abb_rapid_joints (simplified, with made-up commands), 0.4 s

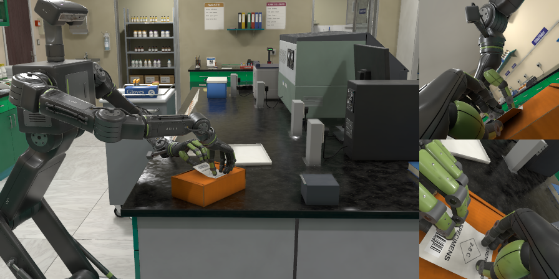R joints 73 11 -79 54 84 -49 -20, 622 19 93, 2 3 -100, 55 84 3, 22, tips 15 27 125, 21 63 126, 4 66 127, -13 63 121, -27 66 109. L joints 31 38 -65 98 -82 -27 123, 545 52 111, 75 -42 -50, -40 31 -86, 21, tips 16 -27 124, 21 -63 126, 3 -62 125, -12 -63 122, -28 -65 109. Torso joints 443. Base. Camera 928 -1479 600, -21 95 -25, 98 22 -1
T_ROB_R: MoveAbsJ [72.6,11.0,-78.7,53.5,84.4,-48.9,-20.4], v10, fine, tool0;
T_ROB_R: g_MoveTo 21.9;
T_ROB_R: Set_thumb [14.8,27.5,125.2];
T_ROB_R: Set_index [21.2,63.0,125.9];
T_ROB_R: Set_middle [4.0,65.8,126.7];
T_ROB_R: Set_ring [-12.6,63.1,121.4];
T_ROB_R: Set_little [-27.4,65.6,109.3];
T_ROB_L: MoveAbsJ [31.1,38.2,-65.1,98.0,-81.6,-27.1,122.9], v10, fine, tool0;
T_ROB_L: g_MoveTo 21.0;
T_ROB_L: Set_thumb [15.8,-26.5,124.1];
T_ROB_L: Set_index [21.4,-62.8,125.6];
T_ROB_L: Set_middle [3.4,-62.2,124.9];
T_ROB_L: Set_ring [-12.4,-62.6,121.7];
T_ROB_L: Set_little [-27.9,-64.6,109.2];
Set_torso [442.9];
Set_base [0.0,0.0,0.0];

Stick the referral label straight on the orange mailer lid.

T_ROB_R: MoveAbsJ [71.3,10.5,-79.0,51.7,84.1,-48.7,-21.2], v40, fine, tool0;
T_ROB_R: g_MoveTo 21.6;
T_ROB_R: Set_thumb [13.8,25.8,125.3];
T_ROB_R: Set_index [21.3,62.5,125.8];
T_ROB_R: Set_middle [4.0,62.4,125.5];
T_ROB_R: Set_ring [-12.6,63.3,121.4];
T_ROB_R: Set_little [-27.4,65.4,109.3];
T_ROB_L: MoveAbsJ [31.0,38.4,-65.1,98.1,-81.8,-27.1,123.1], v10, fine, tool0;
T_ROB_L: g_MoveTo 18.9;
T_ROB_L: Set_thumb [13.8,-28.8,124.9];
T_ROB_L: Set_index [21.4,-62.7,125.7];
T_ROB_L: Set_middle [3.5,-61.8,124.5];
T_ROB_L: Set_ring [-12.4,-62.8,121.8];
T_ROB_L: Set_little [-27.9,-64.1,109.1];
